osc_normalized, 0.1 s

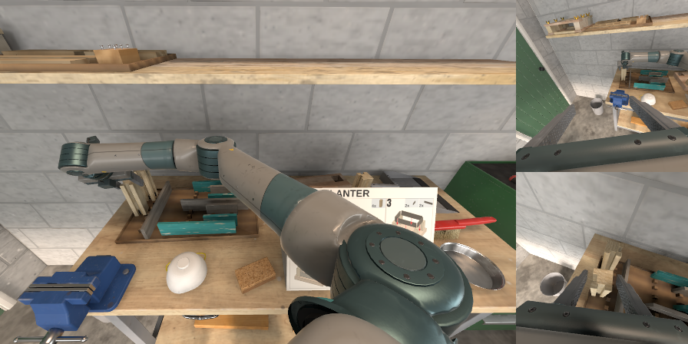R 852 -176 1032, 50 -36 -79, -58 -81 0, 68. L 332 330 1396, 76 -34 -55, -42 -91 -2, 128. Base. Head -49 35. Camera 113 -64 1490, 54 -62 -57, -75 -66 0

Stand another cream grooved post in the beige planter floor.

[0.007, -0.005, -0.025, 0.000, 0.000, 0.000, -0.06, 0.000, 0.000, 0.000, 0.000, 0.000, 0.000, -1.00, 0.000, 0.000, 0.000, 0.000, 0.000]
